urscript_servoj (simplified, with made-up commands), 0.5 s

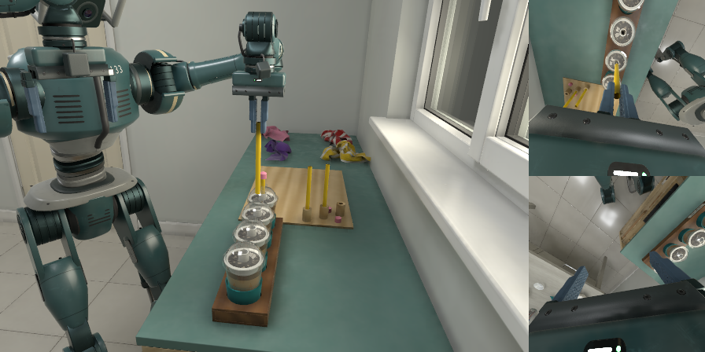R joints 123 38 -90 112 -58 99 -103, 350 -121 392, 0 0 -100, 0 100 0, 110. L joints 108 47 -87 98 -75 104 0, 453 224 341, -1 0 -100, -80 -60 1, 11. Torso joints 410. Base. Camera 1018 -344 530, -65 67 -36, 72 70 1
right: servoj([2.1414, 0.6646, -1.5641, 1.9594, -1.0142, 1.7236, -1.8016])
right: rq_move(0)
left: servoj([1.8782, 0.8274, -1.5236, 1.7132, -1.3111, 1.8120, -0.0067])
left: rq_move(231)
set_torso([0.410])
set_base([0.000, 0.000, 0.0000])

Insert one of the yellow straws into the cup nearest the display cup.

left: servoj([1.8389, 0.8471, -1.5364, 1.7471, -1.3424, 1.7724, -0.0027])
left: rq_move(255)
set_base([0.000, 0.000, -0.0002])
